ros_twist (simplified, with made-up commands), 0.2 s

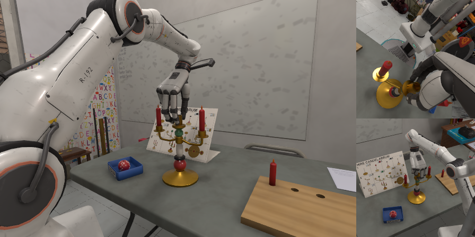R 543 277 264, 11 10 -99, -94 -32 -14, 36, tips 21 37 177, 34 94 178, 8 94 177, -14 61 82, -31 58 74. Base. Camera 127 -311 378, 57 81 -16, 82 -58 -3

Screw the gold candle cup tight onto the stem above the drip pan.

twist: {linear: {x: 0.002, y: 0.000, z: -0.001}, angular: {x: 0.01, y: 0.01, z: 1.62}}
gripper: {position: 0.037}
thumb: {thumb_x: -0.001, thumb_y: 0.008, thumb_z: -0.002}
index: {index_x: 0.000, index_y: -0.005, index_z: 0.000}
middle: {middle_x: 0.005, middle_y: -0.002, middle_z: 0.000}
ring: {ring_x: 0.001, ring_y: -0.014, ring_z: 0.032}
little: {little_x: 0.001, little_y: -0.004, little_z: 0.017}
cmd_vel: {linear: {x: 0.000, y: 0.000}, angular: {z: 0.00}}
